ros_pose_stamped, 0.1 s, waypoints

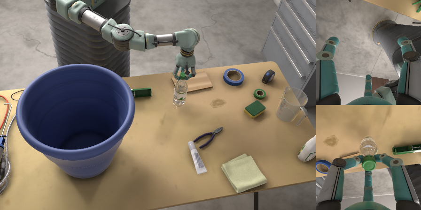R 644 -72 198, 0 0 -100, -100 -8 0, 19, tips 0 -19 145, 19 11 146, -10 5 146. L 337 220 484, 0 0 -100, 0 -100 0, 142, tips 0 82 147, 71 -41 147, -71 -41 147. Camera 1116 -1144 1421, -30 55 -78, 83 55 6
right_pose: {position: {x: 0.6445, y: -0.0717, z: 0.1981}, orientation: {x: -0.735, y: 0.678, z: -0.001, w: 0.000}}
right_gripper: {position: 0.0185}
right_thumb: {thumb_x: 0.0000, thumb_y: -0.0193, thumb_z: 0.1453}
right_index: {index_x: 0.0186, index_y: 0.0107, index_z: 0.1459}
right_middle: {middle_x: -0.0097, middle_y: 0.0053, middle_z: 0.1456}
left_pose: {position: {x: 0.3371, y: 0.2200, z: 0.4842}, orientation: {x: 1.000, y: 0.001, z: -0.001, w: 0.000}}
left_gripper: {position: 0.1421}
left_thumb: {thumb_x: 0.0000, thumb_y: 0.0820, thumb_z: 0.1466}
left_index: {index_x: 0.0711, index_y: -0.0410, index_z: 0.1465}
left_middle: {middle_x: -0.0711, middle_y: -0.0410, middle_z: 0.1465}

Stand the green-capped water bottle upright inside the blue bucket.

right_pose: {position: {x: 0.6445, y: -0.0724, z: 0.2146}, orientation: {x: -0.735, y: 0.678, z: -0.002, w: 0.002}}
right_gripper: {position: 0.0031}
right_thumb: {thumb_x: 0.0000, thumb_y: -0.0008, thumb_z: 0.1360}
right_index: {index_x: -0.0073, index_y: -0.0057, index_z: 0.1296}
right_middle: {middle_x: 0.0140, middle_y: -0.0054, middle_z: 0.1293}
left_pose: {position: {x: 0.3369, y: 0.2203, z: 0.4842}, orientation: {x: 1.000, y: 0.000, z: -0.001, w: 0.000}}
